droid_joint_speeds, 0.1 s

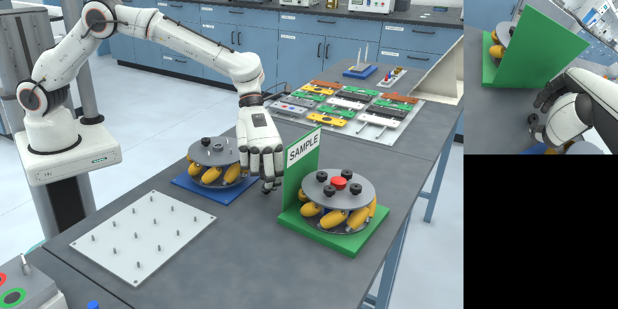R joints -44 42 72 -61 65 68, 674 430 39, 3 -1 -100, 94 -34 3, 34, tips 21 39 177, 33 94 178, 9 94 178, -14 57 94, -30 55 84. Torso joints 464. Camera 1399 -117 616, -75 45 -48, 53 85 -2

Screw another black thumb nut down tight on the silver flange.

[0.00, 0.05, 0.06, -0.03, -0.10, 0.13, 0.75, 0.000, 0.000, 0.000, 0.000, 0.000, 0.000, 0.000, 0.000, 0.000, 0.000, 0.000, 0.000, 0.000, 0.000, 0.000, 0.000]
